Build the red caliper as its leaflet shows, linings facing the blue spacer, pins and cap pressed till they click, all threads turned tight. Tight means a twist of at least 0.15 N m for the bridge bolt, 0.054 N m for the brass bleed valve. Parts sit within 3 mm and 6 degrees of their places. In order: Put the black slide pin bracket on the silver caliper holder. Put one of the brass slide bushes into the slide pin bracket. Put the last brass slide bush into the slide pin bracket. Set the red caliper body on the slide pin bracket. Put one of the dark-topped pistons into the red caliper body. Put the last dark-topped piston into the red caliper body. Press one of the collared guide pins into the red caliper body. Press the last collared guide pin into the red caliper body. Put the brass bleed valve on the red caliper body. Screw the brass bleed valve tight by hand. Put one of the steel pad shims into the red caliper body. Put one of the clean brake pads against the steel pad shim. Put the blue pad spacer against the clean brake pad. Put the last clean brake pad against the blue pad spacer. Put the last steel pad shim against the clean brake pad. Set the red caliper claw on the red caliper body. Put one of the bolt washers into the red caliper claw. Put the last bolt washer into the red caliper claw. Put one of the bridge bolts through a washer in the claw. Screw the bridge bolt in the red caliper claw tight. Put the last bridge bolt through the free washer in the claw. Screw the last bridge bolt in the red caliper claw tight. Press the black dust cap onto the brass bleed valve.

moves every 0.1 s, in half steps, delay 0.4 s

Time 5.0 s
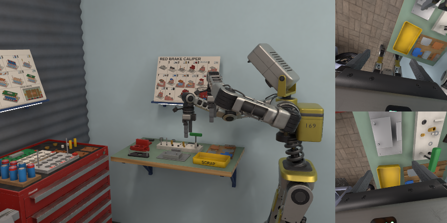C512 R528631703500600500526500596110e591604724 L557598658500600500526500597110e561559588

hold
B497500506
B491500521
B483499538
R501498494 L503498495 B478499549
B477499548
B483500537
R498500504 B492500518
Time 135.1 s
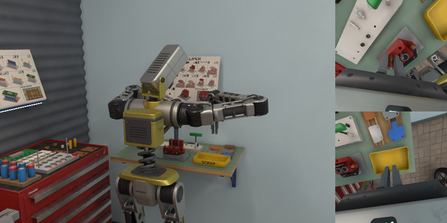C512 R564625686505599513593500463009e606574622 L511643721500600500531500405016e444573744

L500500500500382500500
L500500500500382500500
L500500500500382500500e505484496
L500500500500382500500
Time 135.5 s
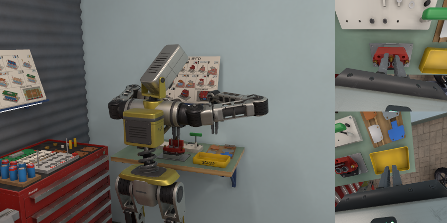C512 R564625686505599513593500463009e606574622 L511643721500600500592500461016e444571743

L500500500500382500500
L500500500500382500500
L500500500500382500500
L500500500500384500500e503482495
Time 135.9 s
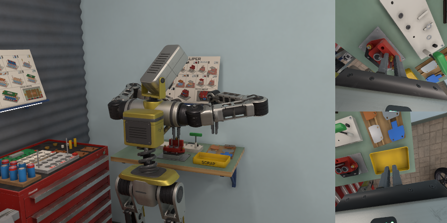C512 R564625686505599513593500463009e606574622 L511643721500600500589500545016e445568742

L500500500500384500500
L500498500500382500500
L500500500500382500500
L500500500500382500500e507478492
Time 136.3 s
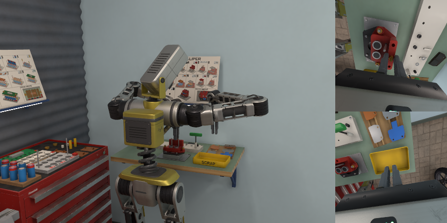C512 R564625686505599513593500463009e606574622 L511643721500600500523500597016e445566742

L500500500500384500500
L500498500502384501500
L500500500500382500500
L500500500500382500500
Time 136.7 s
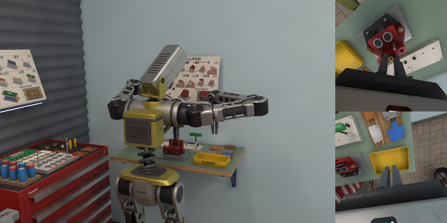C512 R564625686505599513593500463009e606574622 L511643721500600500442500581016e446562740

L500500500500390500500
L500500500500422500500
L500500500500460500483
L500500500500486500500
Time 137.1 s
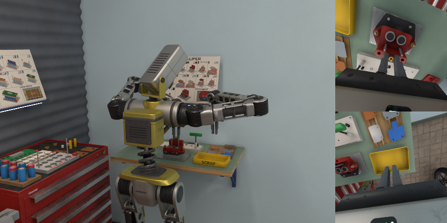C512 R564625686505599513593500463009e606574622 L511643722500600500402500520016e447559739

L500500500500496500500
hold
L500500500500508500500e502494496
L500500500500548500500
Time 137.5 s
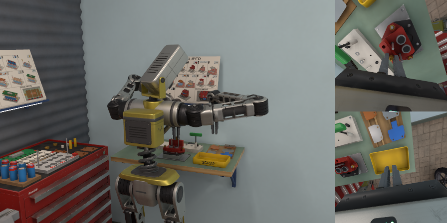C512 R564625686505599513593500463009e606574622 L511643722500600500408500462009e448557738

L500500500500590500500
L500500500500610500500
L500500500500614500500
L500500500500616500500
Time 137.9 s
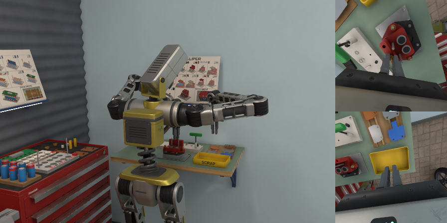C512 R564625686505599513593500463009e606574622 L511643722500600500407500463009e448556738

L500500500500616500500
L500500500500616500500e494514506
L500500500500616500500
L500500500500616500500
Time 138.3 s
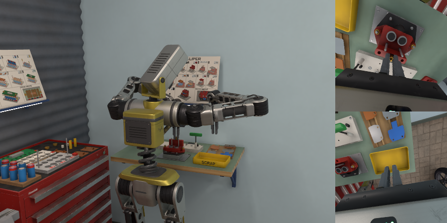C512 R564625686505599513593500463009e606574622 L511643722500600500410500544009e446561740

L500500500500614500500
L500500500500614500500e498512504
L500500500500616500500
L500500500500616500500
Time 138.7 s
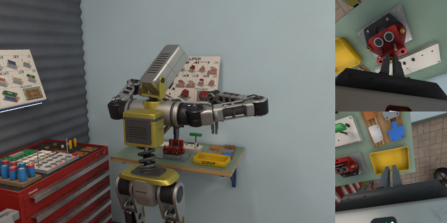C512 R564625686505599513593500463009e606574622 L511643721500600500464500593009e446564741

L500500500500616500500
L500500500500616500500e499508502
L500500500500616500500
L500500500500616500500
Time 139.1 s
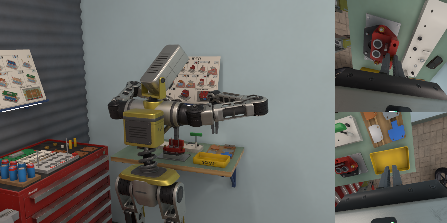C512 R564625686505599513593500463009e606574622 L511643721500600500555500584009e445568742

L500500500500610500500
L500500500500590500500
L500500500500570500500
L500500500500560500500
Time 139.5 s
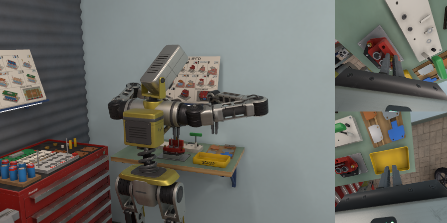C512 R564625686505599513593500463009e606574622 L511643721500600500599500514009e444571743

L500500500500554500500e503498499
L500500500500534500500
hold
L500500500500502500500
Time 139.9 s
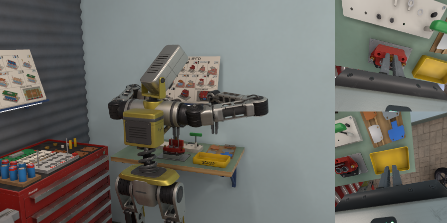C512 R564625686505599513593500463009e606574622 L511643721500600500589500454009e444573743

hold
L500500500500504500500
L500500500500520500500
L500500500500534500500
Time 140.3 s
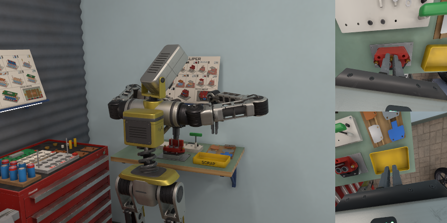C512 R564625686505599513593500463009e606574622 L511643721500600500578500437009e444572743

L500500500500528500500
hold
hold
L500500500500522500500
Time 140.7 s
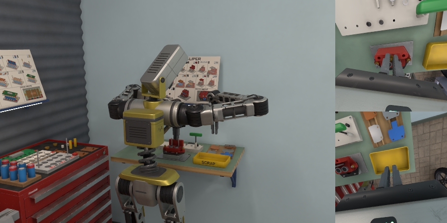C512 R564625686505599513593500463009e606574622 L511643721500600500569500428010e444573743

L500500500500538500500
L499500502500528500500
hold
hold
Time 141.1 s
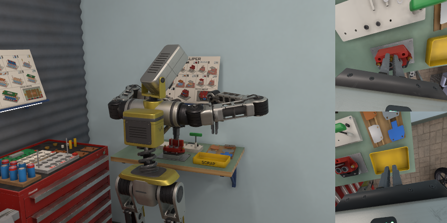C512 R564625686505599513593500463009e606574622 L511643721500600500562500421010e444573744

L500500500500502500500
hold
L500500500502502501510
L500500500502502501506
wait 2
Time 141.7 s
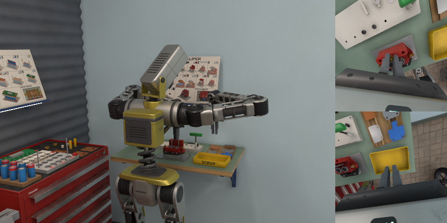C512 R564625686505599513593500463009e606574622 L511643721500600500551500414010e444573744

R499500502500502500540 L500498500
R501504510497510501540 L500486500498498499500
R502512522496520503540 L500474500
R503530536493534505531 L495470502500498500500
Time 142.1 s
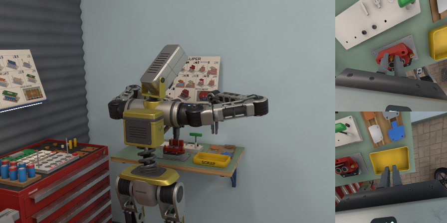C512 R564625686505599513593500463009e606574622 L511643721500600500551501414016e444573744

R502546547489546508500 L487472502500498500500
R502556556485554510500 L469474506501496498500
R500560559486560513500 L448478508501490498500
R500558555487564516500 L423480512502482496500
